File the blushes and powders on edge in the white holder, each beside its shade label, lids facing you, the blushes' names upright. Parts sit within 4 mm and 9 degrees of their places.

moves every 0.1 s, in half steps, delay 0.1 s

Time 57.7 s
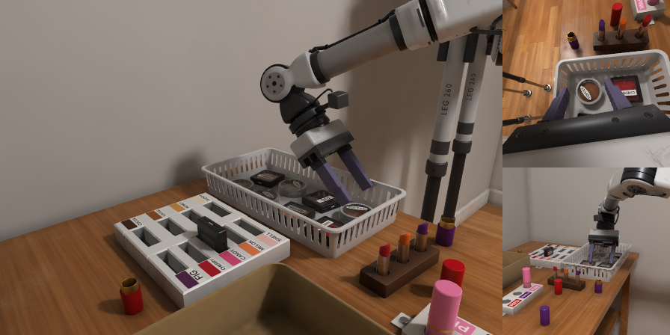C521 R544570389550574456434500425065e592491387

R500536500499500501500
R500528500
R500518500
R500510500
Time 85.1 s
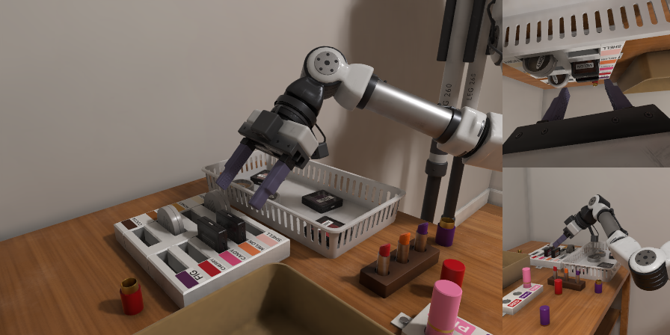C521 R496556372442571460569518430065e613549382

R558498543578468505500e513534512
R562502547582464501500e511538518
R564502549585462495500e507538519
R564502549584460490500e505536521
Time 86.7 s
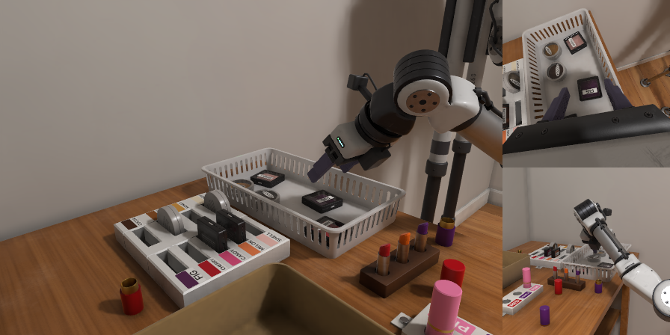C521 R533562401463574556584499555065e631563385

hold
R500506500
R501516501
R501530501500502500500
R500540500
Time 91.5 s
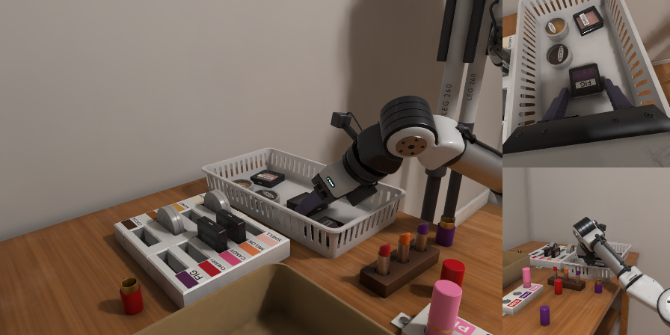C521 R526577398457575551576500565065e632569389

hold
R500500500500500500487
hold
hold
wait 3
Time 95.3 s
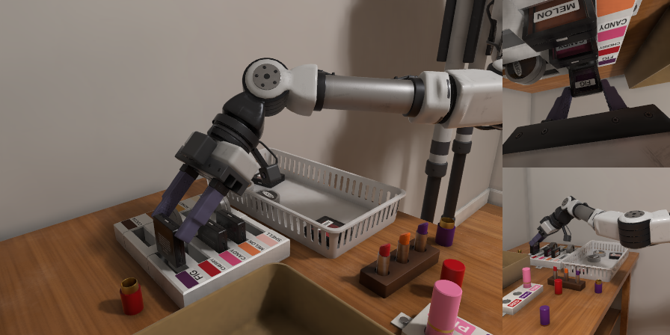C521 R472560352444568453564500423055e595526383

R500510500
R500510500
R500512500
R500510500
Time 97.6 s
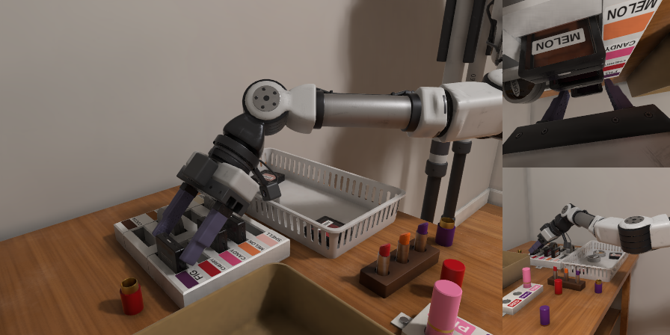C521 R472565352444568453564500423066e595528384

R505446507503504497500
R514446523501512493500
R526464542502524489500
R539484564505538483500
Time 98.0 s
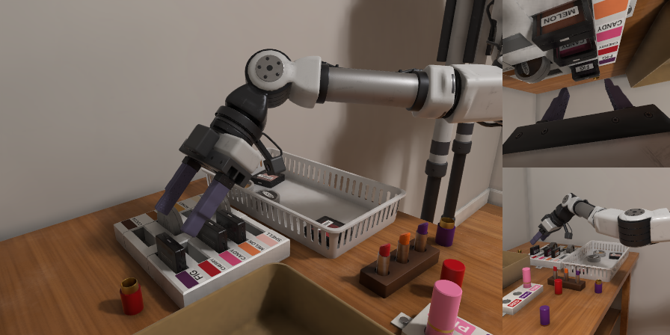C521 R475556357443571459557498418066e598523381

R550496579505548480500e547496472
R555500592505556480500e552494472
R558502594505560483500e552500474
R559502596505560488500e548510479
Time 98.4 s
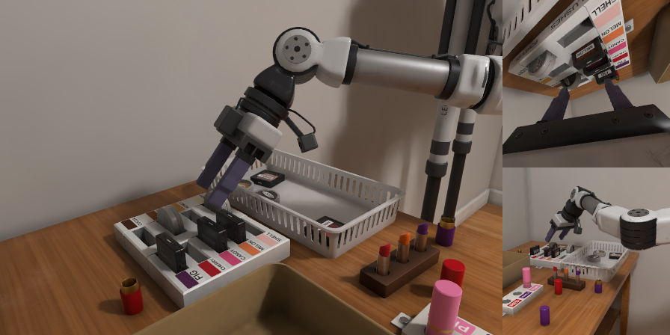C521 R487556376443581486518495402066e608523375

R559502596507560493500e547518483
R559502596507562495500e545522486
R558502594507562501500e541530491
R552510586507556504500e537536495
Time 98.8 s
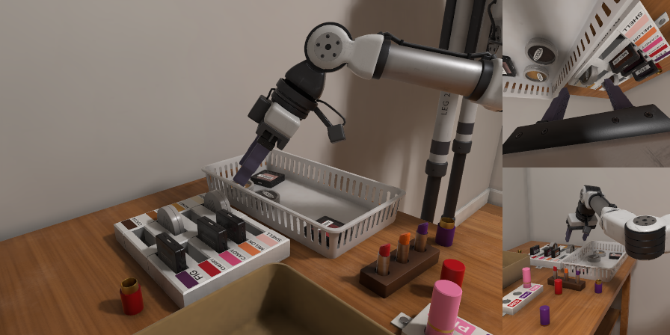C521 R498556394443582510480498402066e618527372

R544522574506546505500e533540500
R531530555503534505500e526538501
R517528532502520504500e516530503
R506518514501510501500e509516502
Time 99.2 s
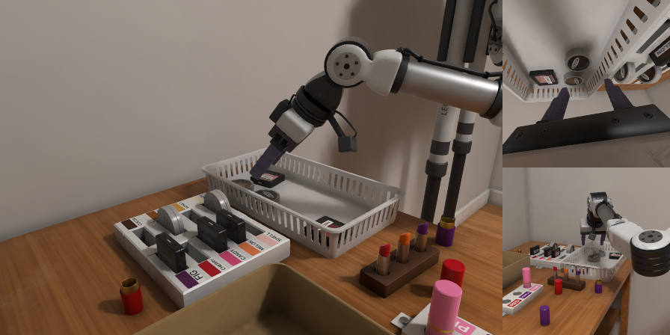C521 R505561405445579526456499410066e623534372

R503508505
hold
hold
hold
R499506499
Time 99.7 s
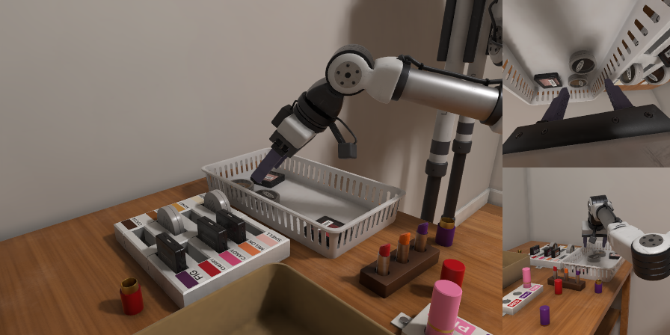C521 R505562406445579527455500411066e623535373

R499516499
R500530500
R500540500501498501500
R500546500
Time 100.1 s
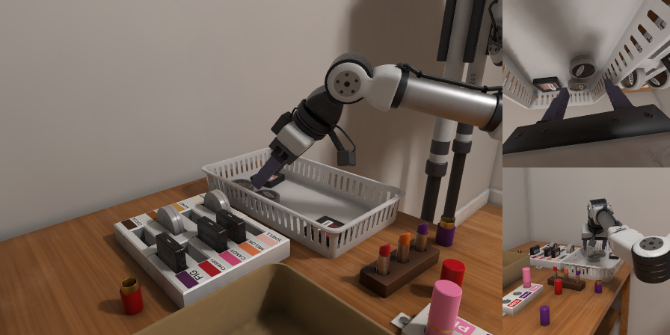C521 R505567406445579527455500410066e624538373

R500546500
R500538500e502514504
R500528500
R500518500
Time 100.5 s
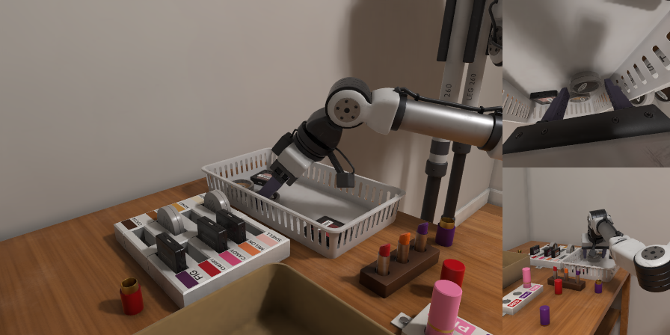C521 R505576406445579527456500410066e625542374

R500510500
hold
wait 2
R500500500500500500487
hold
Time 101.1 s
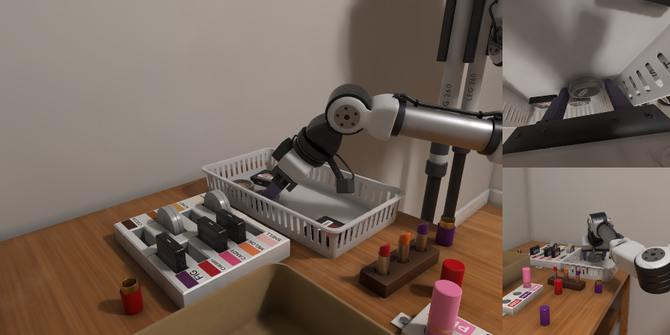C521 R505577406445579527456500410066e625543375

hold
hold
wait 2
R500496500500500500494
R500488500
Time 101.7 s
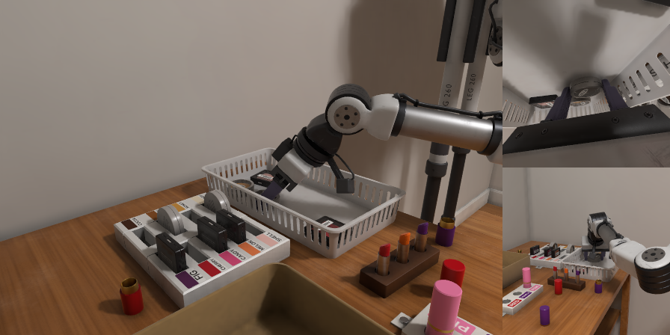C521 R505577406445579527456500410057e625543375

R499468499497502500500
R494440495493506502500
R482418487479514505500e477440487
R470410476464526511500e465422488
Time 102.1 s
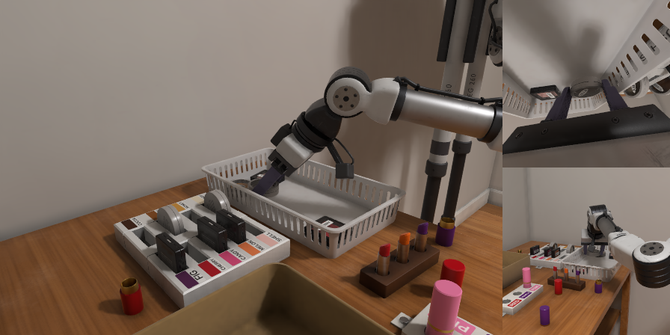C521 R503566404445580525452493413057e623536373

R455422463445536513500e458416492
R445446454434546514500e455422500
R438470450424552513500
R435486447420554509500
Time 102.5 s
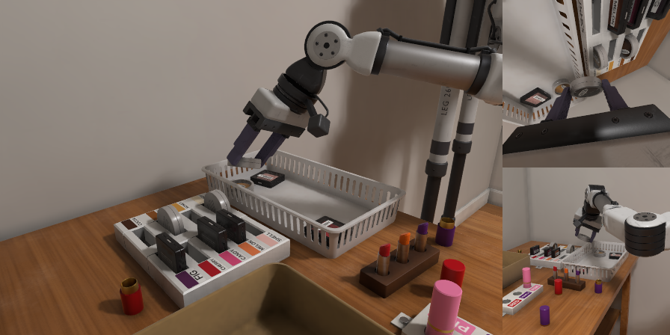C521 R493553396443582506431455444057e613520373

R435496447418554505500
R435500444419554500500
R436502446419552495500e450454525
R436502446417552491500e446456530
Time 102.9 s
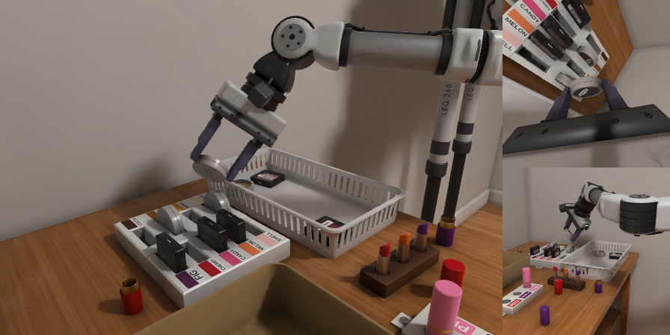C521 R479553384441578482420440505057e603511377

R436500446416550486500e444458536
R436502446417548482500
R439506448422544479500
R445514454429540477500
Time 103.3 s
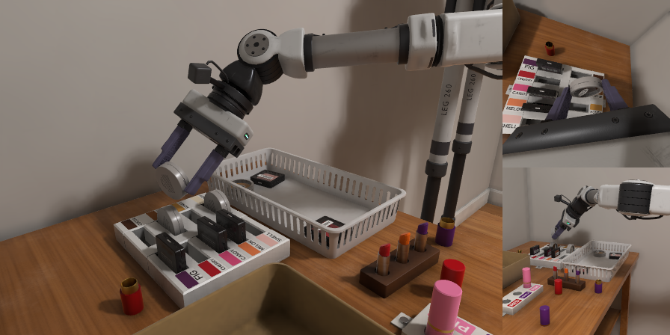C521 R466553373440569460426470560057e591504386

R455526463442530481500
R470542476461520487500
R485546487478510491500
R495534493
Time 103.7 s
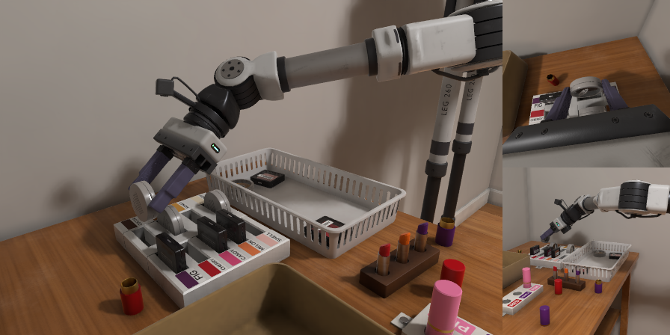C521 R459559368440562449435499576057e583507392

R500518497
R500508500
hold
hold
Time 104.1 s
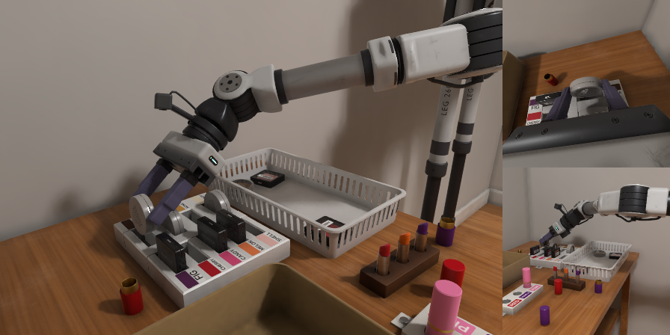C521 R459561367440561449435500576057e583508392

hold
R500502500
R499506501501500499500
R499510501
R499510501
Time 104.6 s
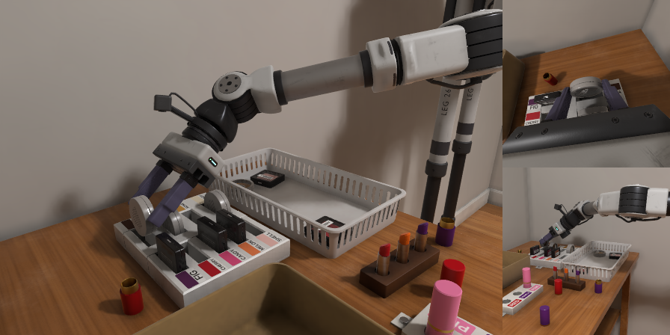C521 R459563368440562449435500576057e582509393

R500510500
R500510500
R500512500e497500503
R500512500
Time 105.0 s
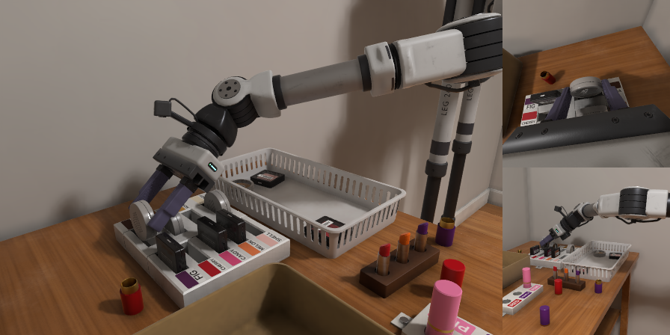C521 R459565368440562449435500576057e582510393

R500510500
R501510499501500499500
R500510500
R500510500
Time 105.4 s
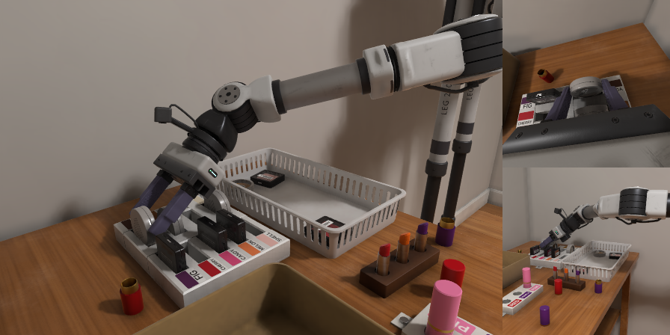C521 R459567368441563450435500576057e581511393

R500510500
R500510500
R500508500
hold
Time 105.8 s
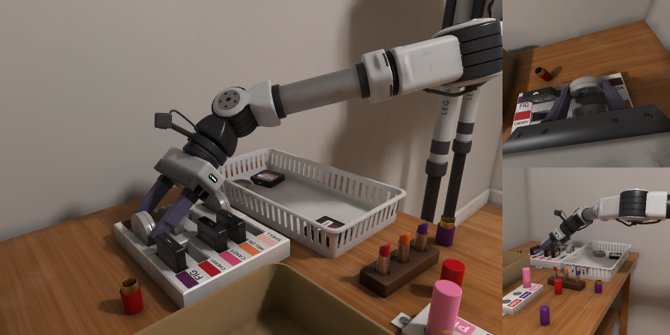C521 R459569368441563450435500576057e581512393

hold
R500502500500500500510
R500502500500500500508
hold
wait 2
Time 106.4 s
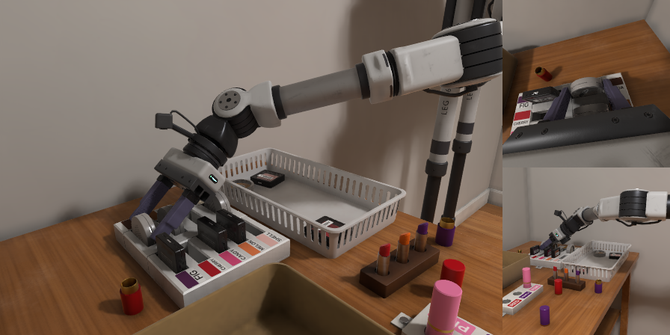C521 R459569367441562449435500576066e581512393

hold
R499496501
R499486501
R503468505504500498500
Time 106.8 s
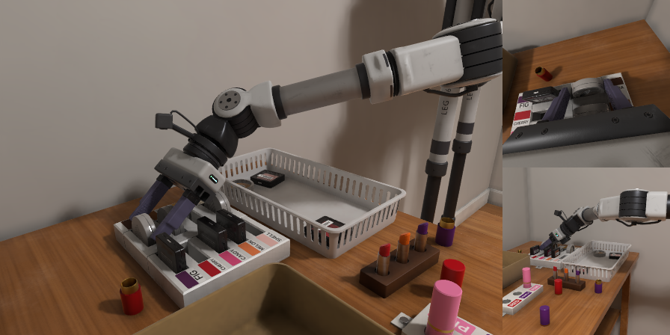C521 R459568368441563450435500576065e581511393

R511450512508500494500
R520450526515500486500
R534470543524498479500
R545490561532496473500e507472498
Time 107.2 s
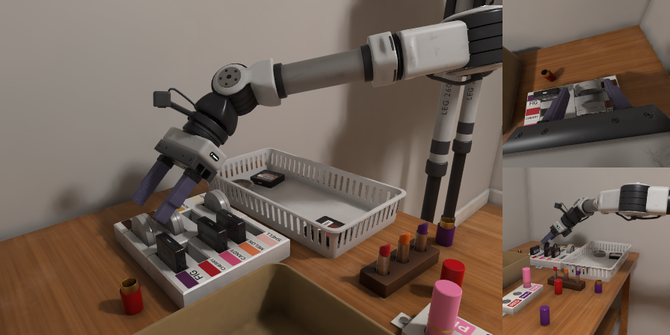C521 R461560372445570455435498576065e583505392

R552498571538496467500
R557498575540496464500
R558500576542496462500
R558502579540496461500
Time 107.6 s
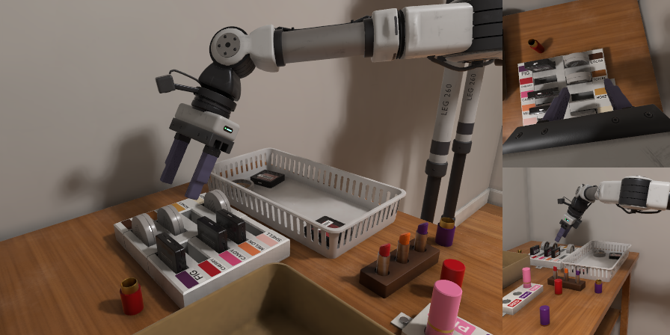C521 R474559388467592478431493572065e583503392

R558502579540496461500e481502518
R558502579540494461500e479502521
R558500576539494460500
R558502576539494460500
